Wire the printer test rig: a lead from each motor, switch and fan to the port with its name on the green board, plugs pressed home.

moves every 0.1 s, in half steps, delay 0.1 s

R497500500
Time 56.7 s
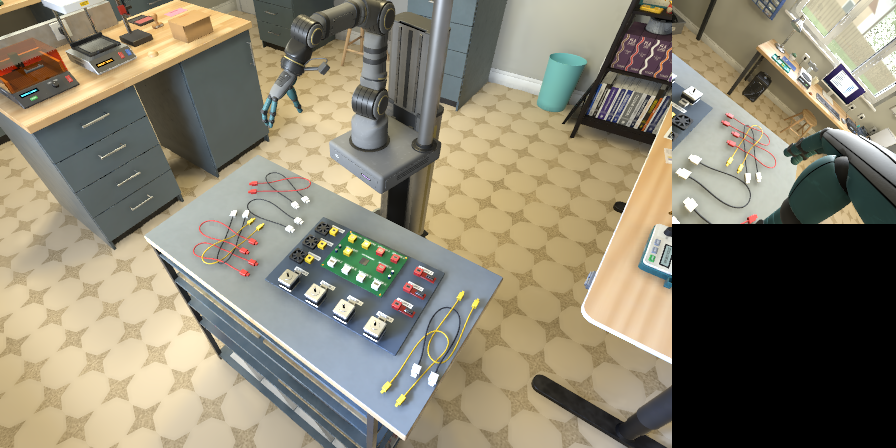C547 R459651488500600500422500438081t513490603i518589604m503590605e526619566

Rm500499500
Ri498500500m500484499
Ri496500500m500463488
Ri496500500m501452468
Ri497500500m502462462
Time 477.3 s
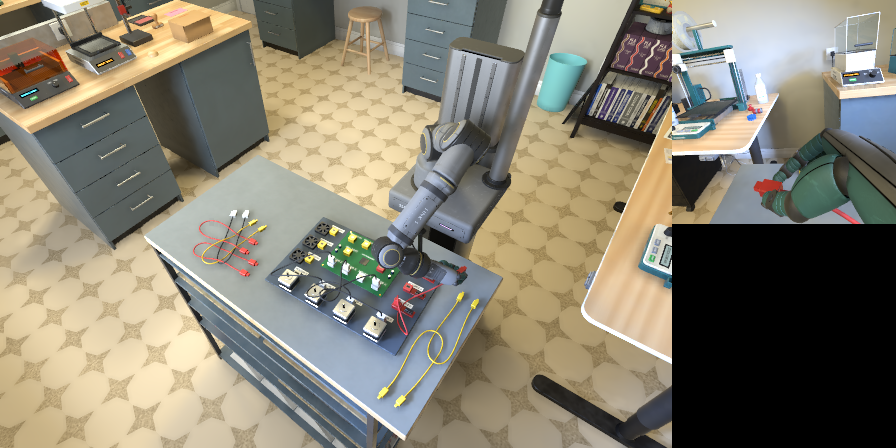C547 R568714400562561550562501422004t513527605i513550605m506537555e569647443

R493488503495498504500
R485474504490498510500
R473452508482496519500
R466440512477494526500
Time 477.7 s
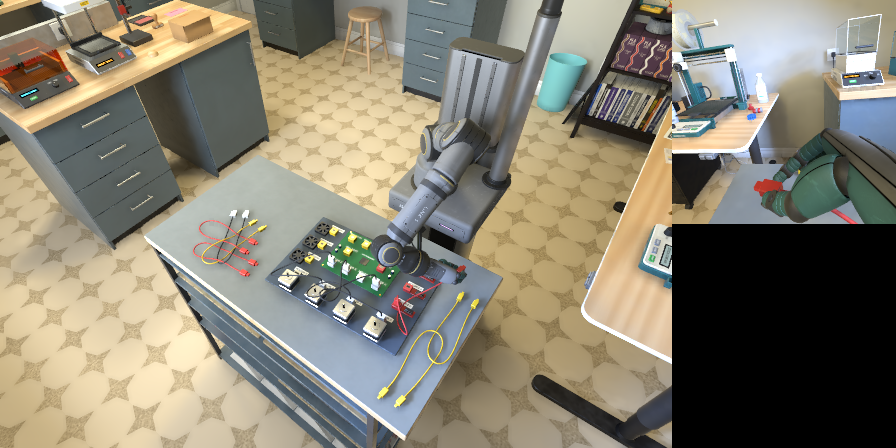C547 R566711401559565548563500422004t513527605i513550605m506537555e569644445

R460442514474492531500t501507498i501493498
R457454514474492531500t501509497i501492497e514460540
R457468514472492532500t501510497i501490497m500500499e514466537
R456476515471492531500t501511496i502489496
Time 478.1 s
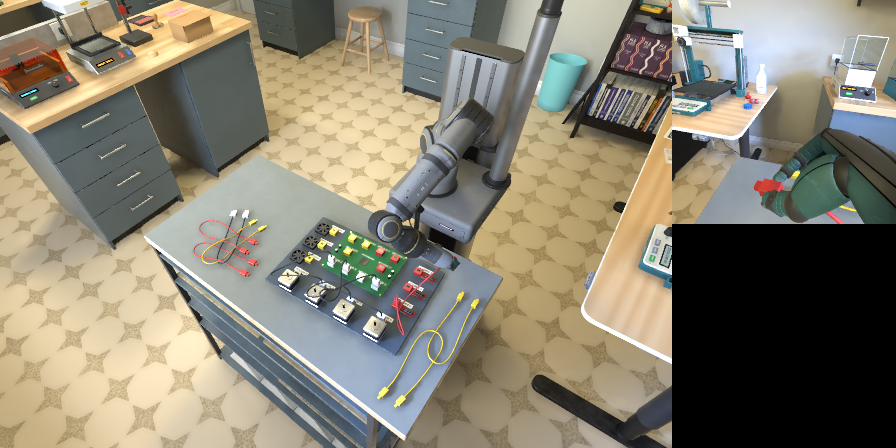C547 R560703402546579540565500424004t513528605i513550605m506537555e571637452

R457480517471490531500t501509497i502490497m500500498
R457482517471490531500t501506498i501494498m500500499
R458482515469492532500
R457482514469492532500i501493498m500500501
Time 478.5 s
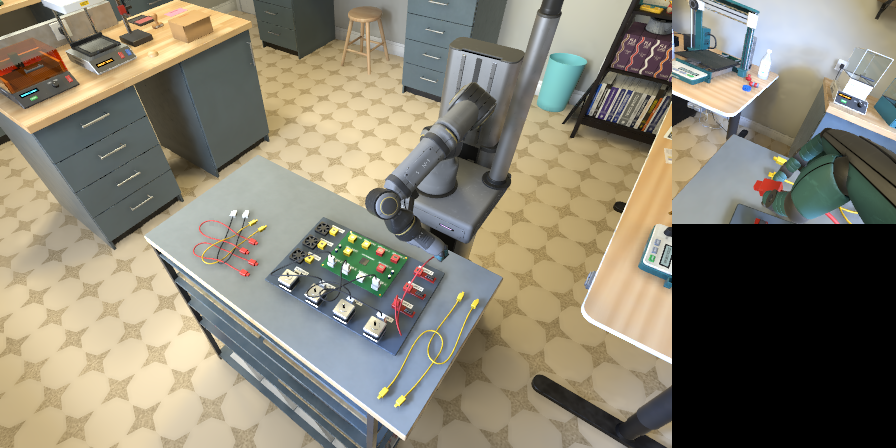C547 R552700404528592526569499428003t513528604i514550605m506537553e572631459

R456482515468492531500i501494498
R456484515470492529500
R457484517468492531500
R457484517468494531500m500500501
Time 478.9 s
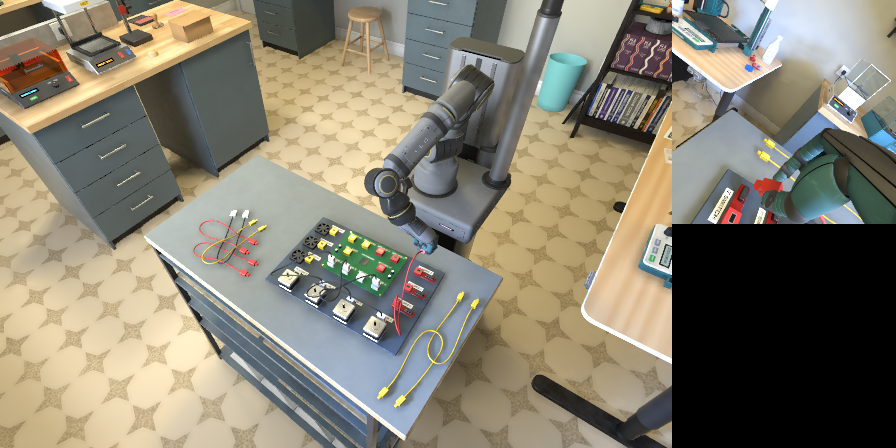C547 R544697406509599508573499432004t513527604i514550605m506537554e572625468

R457484517467492529500
R457486517468492528500
R457490517468492528500
R457494517467494529500
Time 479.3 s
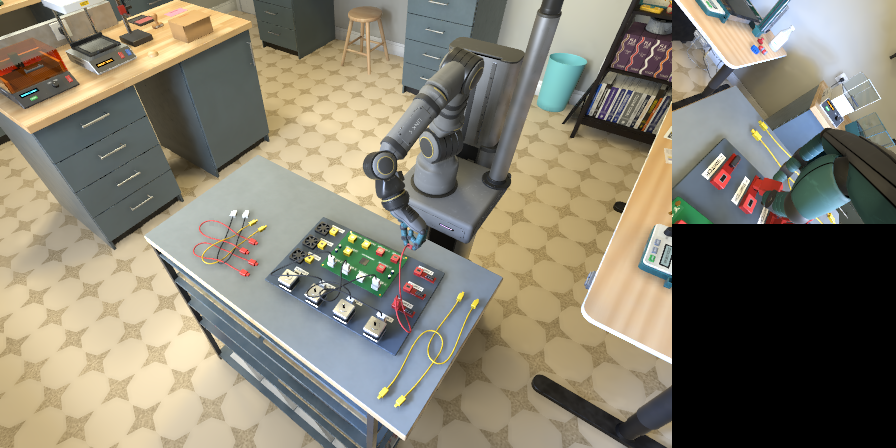C547 R536695409491599488576499435004t513528604i514550605m506537555e568621482

R456504515466494527500
R456514515466492527500i501493498e450504576
R457530514467492526500e458508554
R460544514468494523500e456510541
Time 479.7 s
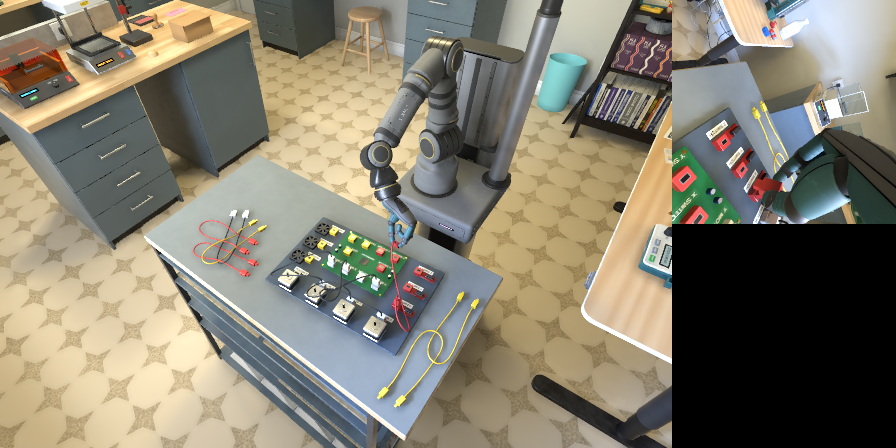C547 R527695411475591467579499439004t513528604i514550605m506537555e560620497

R466556512475496517500e455512521
R476562509484498512500t501507498i501492498e446516515
R487556503492498506500t501509497i501491497m500500499e449516510
R496544501t501510497i501490497
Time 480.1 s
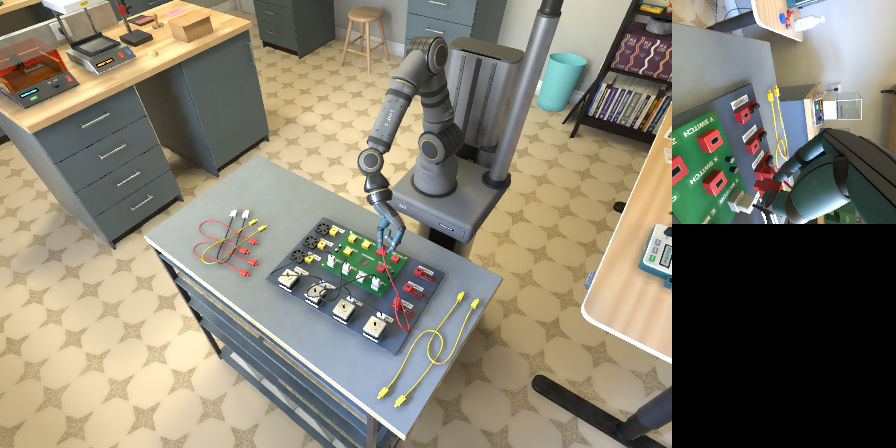C547 R521705412466581451581499442004t513528604i514550605m506537555e548623503

R498524501t501512497i501488496m500500498
R500510500t501510497i501490497
Rt501506498i501494498
R499500498501500502500t501506498m500500501
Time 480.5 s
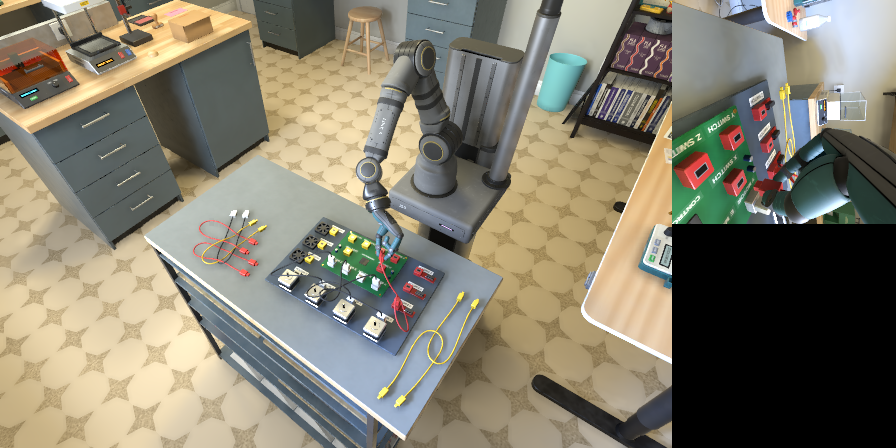C547 R521709412466580450581499442003t514528604i513550605m506537553e545624503

hold
hold
R500504500497500500500
R500508500496500498500
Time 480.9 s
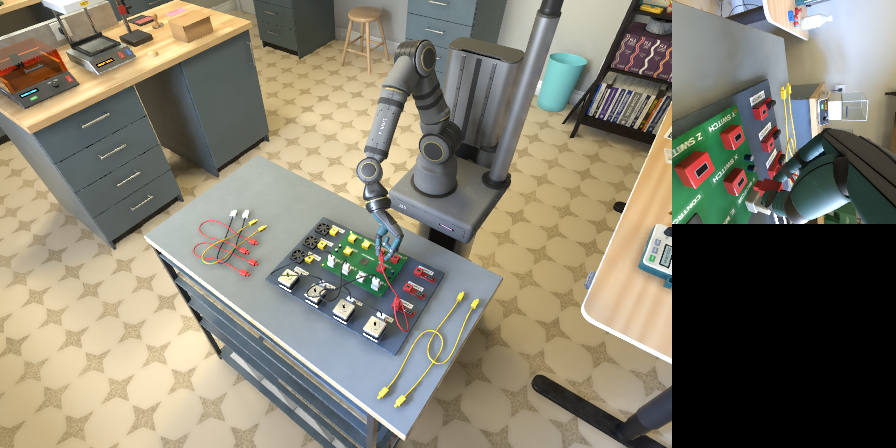C547 R521709412465580451581500442004t514528604i513550605m506537554e545624503

R497514500493502498500
R497518500493502498500
R497520500
R499518498
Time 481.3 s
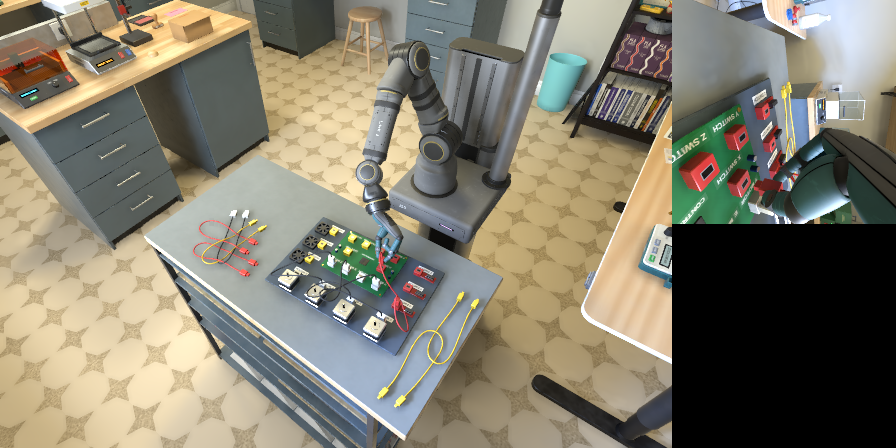C547 R521711412466579448581497441004t514528604i513550605m506537554e541626505

R502512499
R500510500
R498506501
R499504498
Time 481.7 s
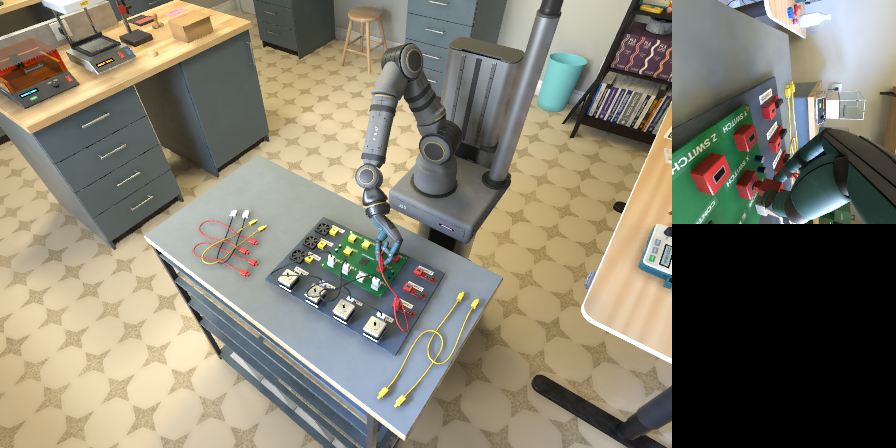C547 R521714412466578448581496441004t514528604i513550605m506537554e538628506

R499502498
hold
Rt500507498i501493498
Rt500508498i501492498
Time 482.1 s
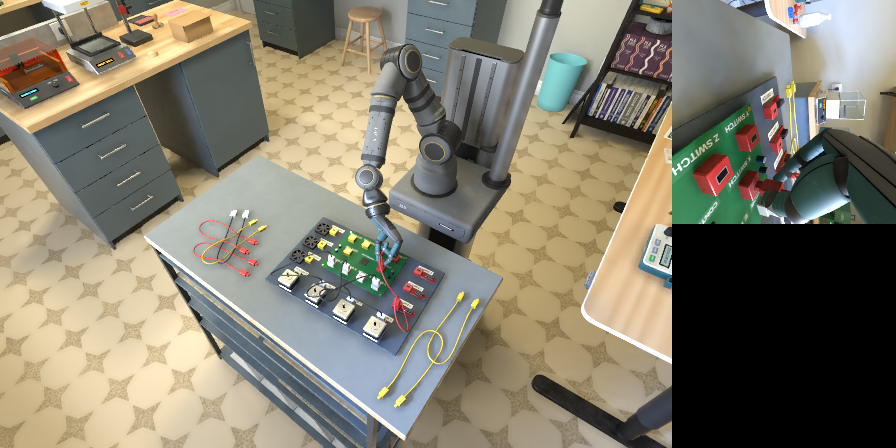C547 R521714412466578448581496441004t514528604i513550605m506537554e537628506

Rt501509497i502490497m500500499
Rt501508498i501492497
R499502498499502498500t502511497i502488496
R499504498t502513496i502486495
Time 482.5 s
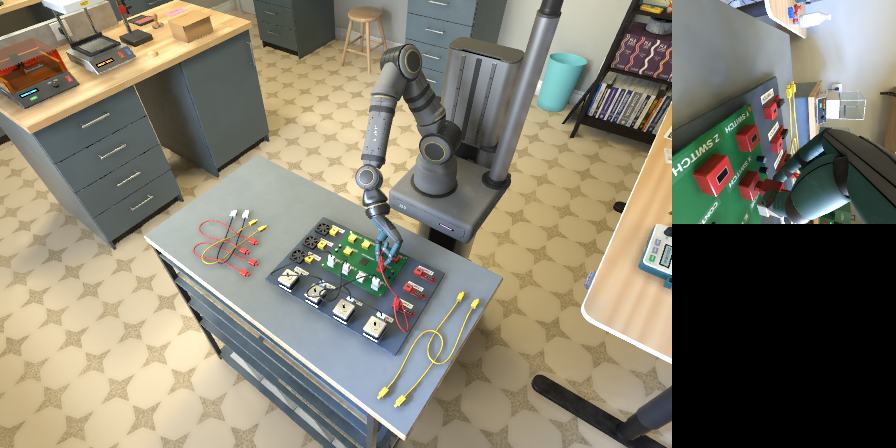C547 R521714412466578448581496441003t513528604i513550605m506537553e537628506

R499504498498504497500t501509497i501490497
R499504498498504497500t502512496i502488496
Rt502514496i502486495
Rt503516495i503484494
